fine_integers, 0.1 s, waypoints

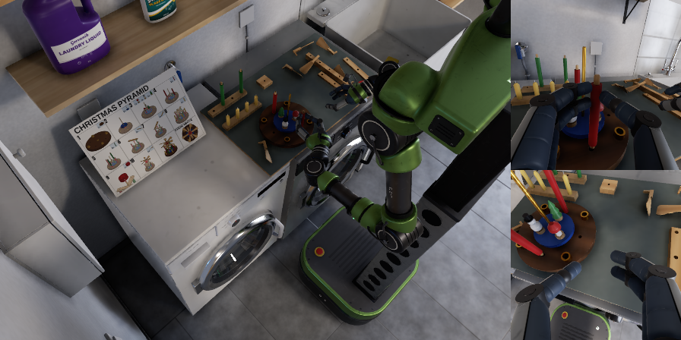R 427 -88 973, 66 25 -71, 36 -93 0, 39, tips 0 -28 145, 12 27 147, -12 27 147. L 434 65 992, 94 -34 2, -34 -94 -2, 8, tips 0 13 145, 12 -13 146, -12 -12 146. Base. Camera -115 857 2198, 36 -36 -86, -69 -72 1
42727,-8768,97336,-27318,-5016,-11321,3854,0,-2825,14547,1151,2748,14691,-1152,2731,14676,43379,6458,99174,20149,-3784,20620,798,0,1262,14536,1152,-1289,14596,-1152,-1203,14618,0,0,0

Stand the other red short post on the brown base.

42756,-8775,97357,-27269,-5084,-11329,3937,0,-2831,14543,1152,2780,14698,-1151,2763,14683,43471,6474,98043,20145,-3792,20625,0,0,-120,13955,1151,-347,14155,-1152,155,14037,-13,-18,-3
